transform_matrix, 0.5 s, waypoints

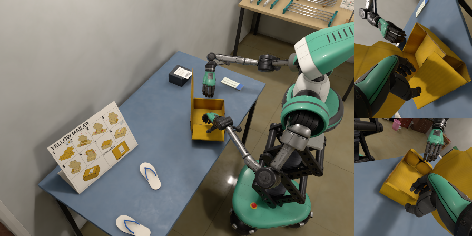R 527 -145 125, -2 6 -100, -29 95 7, 35, tips 15 22 124, 21 72 126, 4 71 125, -13 72 122, -27 74 109. L 461 118 121, 45 5 -89, -29 95 -9, 44, tips 15 -17 124, 21 -77 125, 4 -76 125, -13 -77 122, -27 -79 109. Base. Camera 207 1252 1462, 24 -62 -74, -93 -37 0
right matrix: -0.957 -0.290 -0.021 0.527 -0.291 0.955 0.062 -0.145 0.002 0.065 -0.998 0.125; gripper: 0.035; thumb: 0.015 0.022 0.124; index: 0.021 0.072 0.126; middle: 0.004 0.071 0.125; ring: -0.013 0.072 0.122; little: -0.027 0.074 0.109
left matrix: -0.848 -0.287 0.446 0.461 -0.295 0.954 0.052 0.118 -0.440 -0.088 -0.894 0.121; gripper: 0.044; thumb: 0.015 -0.017 0.124; index: 0.021 -0.077 0.125; middle: 0.004 -0.076 0.125; ring: -0.013 -0.077 0.122; little: -0.027 -0.079 0.109
base: 0.000 0.000 0.000

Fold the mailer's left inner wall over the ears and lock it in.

right matrix: -0.957 -0.290 -0.001 0.510 -0.290 0.957 0.006 -0.081 -0.001 0.006 -1.000 0.128; index: 0.021 0.071 0.125; middle: 0.004 0.072 0.125; ring: -0.013 0.073 0.122
left matrix: -0.871 -0.306 0.385 0.455 -0.388 0.908 -0.156 0.144 -0.302 -0.285 -0.910 0.122; gripper: 0.058; thumb: 0.015 -0.010 0.124; index: 0.021 -0.084 0.125; middle: 0.004 -0.083 0.125; ring: -0.013 -0.084 0.122; little: -0.027 -0.084 0.109
